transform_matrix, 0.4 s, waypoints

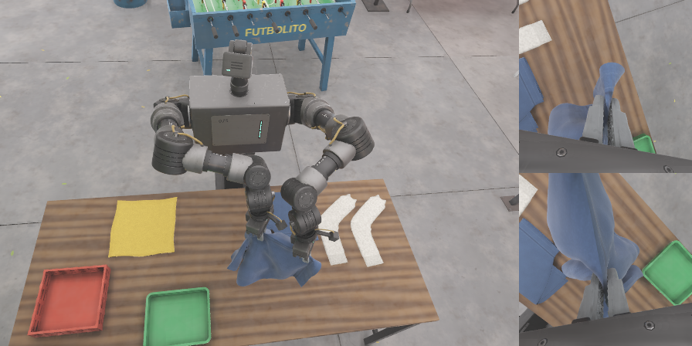R 528 38 1205, 17 10 -98, 83 -55 9, 7. L 618 176 1205, 22 17 -96, 84 -54 10, 7. Base. Camera 978 -105 2239, -56 13 -82, 12 99 8
right matrix: 0.527 0.834 0.167 0.528 0.832 -0.546 0.099 0.038 0.174 0.086 -0.981 1.205; gripper: 0.007
left matrix: 0.502 0.837 0.220 0.618 0.824 -0.539 0.172 0.176 0.263 0.095 -0.960 1.205; gripper: 0.007
base: 0.000 0.000 0.000

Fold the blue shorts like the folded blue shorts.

right matrix: 0.515 0.841 0.166 0.528 0.839 -0.534 0.102 0.038 0.174 0.087 -0.981 1.211; gripper: 0.005
left matrix: 0.497 0.842 0.211 0.617 0.829 -0.532 0.172 0.177 0.257 0.089 -0.962 1.212; gripper: 0.008
